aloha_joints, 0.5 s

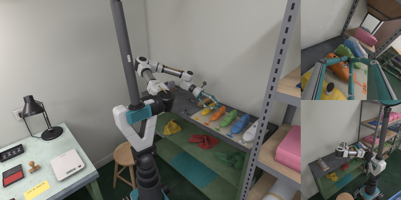R joints 118 1 99 130 2 33 1, 14 -600 89, -89 -27 -38, -29 96 0, 7, tips 0 -18 200, 5 4 199, -5 4 198. Torso joints 238. Base. Camera -764 304 813, 78 -39 -49, -49 -87 -9
[2.051, 0.025, 1.724, 2.266, 0.041, 0.574, 0.025, 0.04, 0.000, -0.018, 0.200, 0.005, 0.004, 0.199, -0.005, 0.004, 0.198, 0.238, 0.000, 0.000, 0.000]

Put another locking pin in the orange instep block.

[2.034, 0.037, 1.745, 2.260, 0.055, 0.564, 0.038, 0.00, 0.000, -0.005, 0.196, -0.003, -0.007, 0.194, 0.003, -0.006, 0.194, 0.238, 0.000, 0.000, 0.000]
